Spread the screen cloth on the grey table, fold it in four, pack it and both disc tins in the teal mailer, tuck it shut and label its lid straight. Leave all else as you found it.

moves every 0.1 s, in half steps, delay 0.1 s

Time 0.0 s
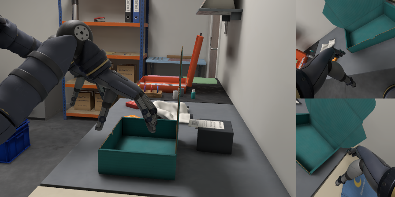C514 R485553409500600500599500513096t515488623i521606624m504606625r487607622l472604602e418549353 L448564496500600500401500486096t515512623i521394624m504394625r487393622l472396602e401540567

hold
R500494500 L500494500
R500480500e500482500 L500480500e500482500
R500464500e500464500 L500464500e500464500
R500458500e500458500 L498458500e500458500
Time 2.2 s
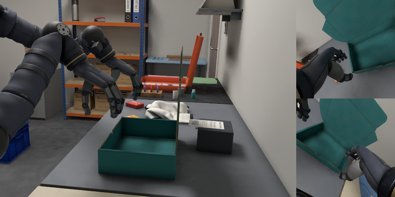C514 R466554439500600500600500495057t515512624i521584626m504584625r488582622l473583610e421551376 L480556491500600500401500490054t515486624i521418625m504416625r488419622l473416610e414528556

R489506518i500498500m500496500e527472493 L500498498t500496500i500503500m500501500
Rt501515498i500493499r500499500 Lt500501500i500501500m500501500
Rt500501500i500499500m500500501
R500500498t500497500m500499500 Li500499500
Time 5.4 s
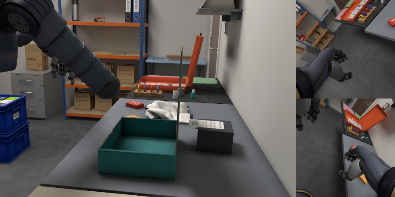C514 R423556558500600500556500583046t515516624i521577625m504578625r488578622l473581610e463547492 L391556597500600500459500409046t515484624i521422625m504422625r488421622l473419610e302528571

B509500500
R500500502 B519500499
R501502508 B529500499
B538500498
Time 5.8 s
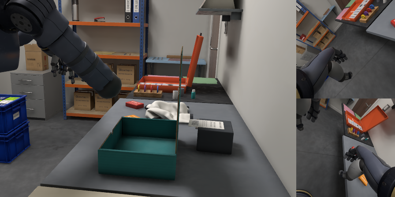C514 R425556563500600500556500583046t515516624i521577625m504578625r488578622l473581610e466547500 L393556601500600501459501409046t515484624i521422625m504422625r488421622l473419610e305528578

B545500498
B552500499
B558500499
B563500499
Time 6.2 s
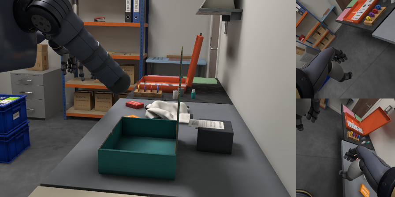C514 R432556580500600500556500583046t515516624i521577625m504578625r488578622l473581610e472547514 L400556618500600500459500409046t515484624i521422625m504422625r488421622l473419610e311528593

B566500500
B567500500
B566500500
B564500500
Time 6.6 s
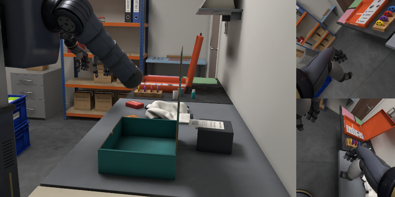C514 R445556610500600500556500583046t515516624i521577625m504578625r488578622l473581610e486547548 L413556649500600500459500409046t515484624i521422625m504422625r488421622l473419610e325528627

B562500500
B557500500
B551500500
B544500500
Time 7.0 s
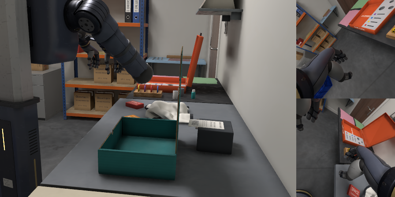C514 R455556635500600500556500583046t515516624i521577625m504578625r488578622l473581610e496547572 L423556674500600500459500409046t515484624i521422625m504422625r488421622l473419610e335528651

B535500500
B526500500
B517500500
B507500500
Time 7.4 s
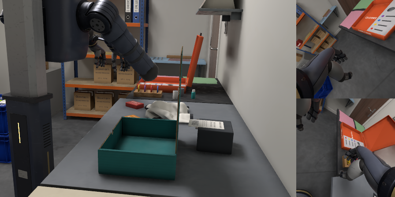C514 R460556649500600500556500583046t515516624i521577625m504578625r488578622l473581610e500547583 L429556687500600500459500409046t515484624i521422625m504422625r488421622l473419610e340528662

B501500497
B500500491
B500500482
B500500474
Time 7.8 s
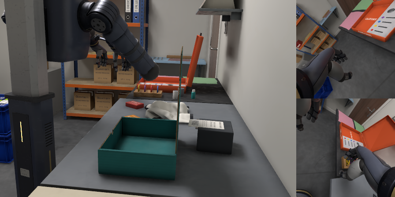C514 R462556648500600500557500582046t515516624i521577625m504578625r488578622l473581610e501547582 L430556687500600500458500409046t515484624i521422625m504422625r488421622l473419610e341528663

R504502499 B501500467
B501500460
L502500498 B501500453
B502500446
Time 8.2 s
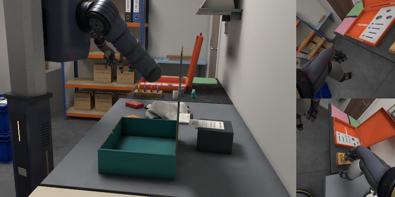C514 R471556641500600500565500576046t515516624i521577625m504578625r488578622l473581610e504547571 L444556683500600500449500414046t515484624i521422625m504422625r488421622l473419610e353528668

B502500440
R502500500 L502500500 B502500436
B502500432
B502500427
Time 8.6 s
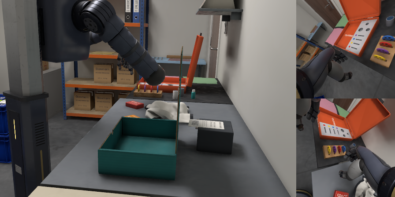C514 R489556624500600500580500561046t515516624i521577625m504578625r488578622l473581610e505547546 L471556671500600500432500426046t515484624i521422625m504422625r488421622l473419610e382528676

B502500424
B502500422
R500500500500502500500 L502500500 B502500420
B502500418
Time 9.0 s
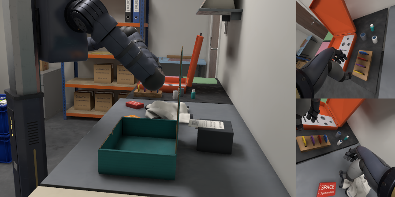C514 R503556601500600500592500540046t515516624i521577625m504578625r488578622l473581610e501548521 L497556651500600500417500445046t515484624i521422625m504422625r488421622l473419610e412528676

L500498498 B502500418
B502500419
B503500421
B503500423
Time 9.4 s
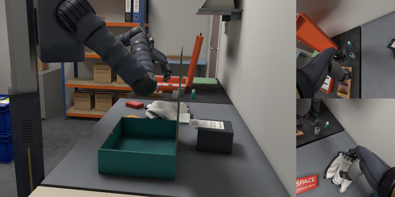C514 R512556576500600500598500518046t515516624i521577625m504578625r488578622l473581610e493548502 L517556626500600500407500464046t515484624i521422625m504422625r488421622l473419610e436528671

R500500500 B502500425
B502500429
B502500434
B502500439
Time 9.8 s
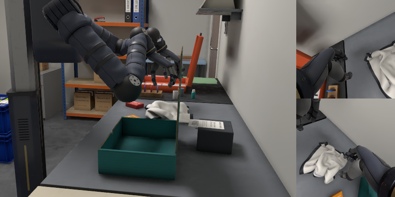C514 R515556550500600500600500495046t515516624i521577625m504578625r488578622l473581610e480548481 L531556597500600500401500487046t515484624i521422625m504422625r488421622l473419610e463528659

L498500502 B501500444
B501500450
B501500456
B501500463
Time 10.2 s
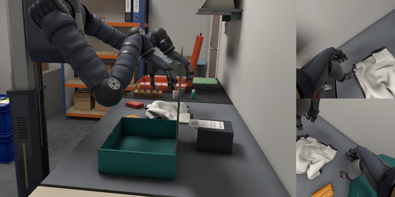C514 R512556527500600500597500476046t515516624i521577625m504578625r488578622l473581610e463548466 L537556571500600500400500506046t515484624i521422625m504422625r488421622l473419610e483528644

R500500502 L500500502 B501500471
R500500502500498500500 B501500479
B501500486
R500498502 L499500504
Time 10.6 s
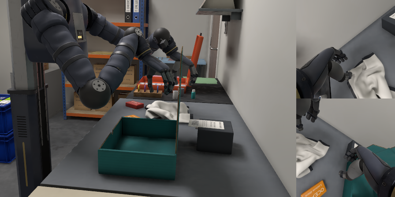C514 R510556519500600500595500469046t515516624i521577625m504578625r488578622l473581610e458548462 L538556560500600500401500514046t515484624i521422625m504422625r488421622l473419610e489528638

hold
L500500502
hold
R500500500
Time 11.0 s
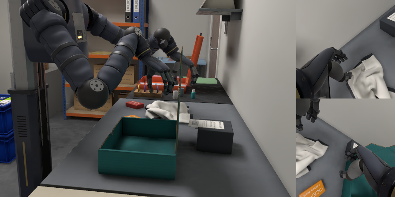C514 R510556518500600500595500468046t515516624i521577625m504578625r488578622l473581610e457547462 L538556559500600500401500515046t515484624i521422625m504422625r488421622l473419610e490528638

hold
hold
L499528496
L497560493
